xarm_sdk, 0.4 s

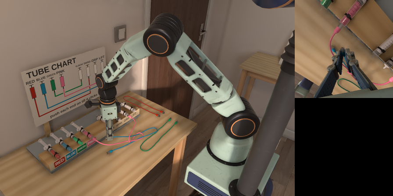R 503 142 71, 0 1 -100, 84 -54 -1, 10. Base. Camera -118 660 781, 53 -66 -53, -76 -64 4
arm.set_servo_cartesian([503.3, 141.9, 71.4, -179.6, -0.4, 57.1])
arm.set_gripper_position(64)
base.move(0.0, 0.0, 0.0)

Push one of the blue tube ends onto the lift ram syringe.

arm.set_servo_cartesian([497.6, 62.7, 112.3, -179.2, 0.3, 34.8])
arm.set_gripper_position(0)
